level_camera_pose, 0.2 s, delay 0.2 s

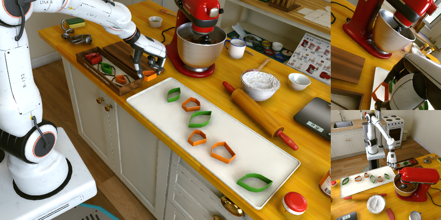R -27 646 949, 0 100 -1, 91 0 41, 31, tips 22 30 177, 22 102 178, 9 63 91, -15 60 82, -31 58 74. Base. Camera 1649, 4 67 74, 100 -6 0
R493662487500600499591500541031t500500500i500500500m500500500r500500500l500500500 B500500500

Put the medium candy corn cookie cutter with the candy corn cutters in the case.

R481662491500600498600500495015t501508499i501492499m500499501r501500500l501500500
